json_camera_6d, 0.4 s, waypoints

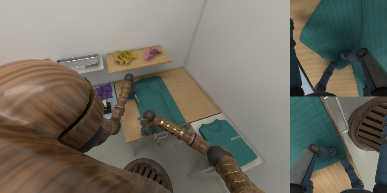R 28 297 911, 0 61 79, -80 48 -37, 23, tips 0 -22 176, 142 0 161, 0 21 175, -142 0 161. L -156 1 1140, -8 55 83, 67 -59 45, 25, tips 0 21 176, 142 0 160, -1 -23 177, -142 0 161. Base. Head 35 52. Camera 1698, 0 -61 -79
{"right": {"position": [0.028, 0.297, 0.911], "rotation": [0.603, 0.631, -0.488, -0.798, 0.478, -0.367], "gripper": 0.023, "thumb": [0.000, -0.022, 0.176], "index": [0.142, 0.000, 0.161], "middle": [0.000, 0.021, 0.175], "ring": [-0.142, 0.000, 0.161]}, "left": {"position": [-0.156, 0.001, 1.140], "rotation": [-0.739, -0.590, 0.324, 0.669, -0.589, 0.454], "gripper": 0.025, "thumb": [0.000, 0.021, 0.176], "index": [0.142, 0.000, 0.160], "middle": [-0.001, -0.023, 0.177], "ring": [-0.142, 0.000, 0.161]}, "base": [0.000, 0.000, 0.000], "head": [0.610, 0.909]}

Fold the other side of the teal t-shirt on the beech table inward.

{"right": {"position": [0.028, 0.299, 0.914], "rotation": [0.602, 0.631, -0.489, -0.798, 0.475, -0.371], "gripper": 0.000, "thumb": [0.000, -0.013, 0.173], "index": [0.130, 0.000, 0.171], "middle": [0.000, 0.009, 0.170], "ring": [-0.129, 0.000, 0.170]}, "left": {"position": [-0.155, 0.004, 1.142], "rotation": [-0.737, -0.596, 0.319, 0.670, -0.585, 0.457], "gripper": 0.039, "thumb": [0.000, 0.030, 0.181], "index": [0.145, 0.000, 0.157], "middle": [0.001, -0.029, 0.181], "ring": [-0.147, 0.000, 0.156]}, "base": [0.000, 0.000, 0.000], "head": [0.609, 0.909]}
